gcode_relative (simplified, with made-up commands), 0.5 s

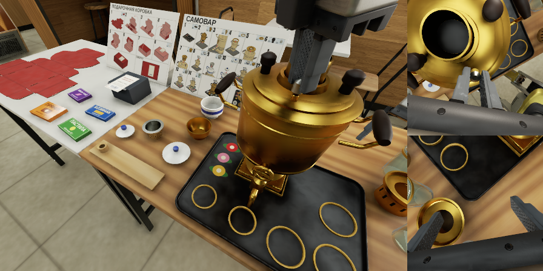R 380 -434 113, -24 44 -87, 87 49 1, 110. L 353 -141 314, 5 -17 -98, -97 -26 0, 17. Base. Head 0 46. Camera 121 0 439, 69 0 -72, 0 -100 0

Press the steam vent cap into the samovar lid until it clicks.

T1 G91 G1 X0.0 Y0.0 Z0.0 A0.0 B0.0 C0.0 S110.0
T2 G91 G1 X-0.1 Y-0.1 Z-19.6 A0.0 B0.0 C0.0 S0.3
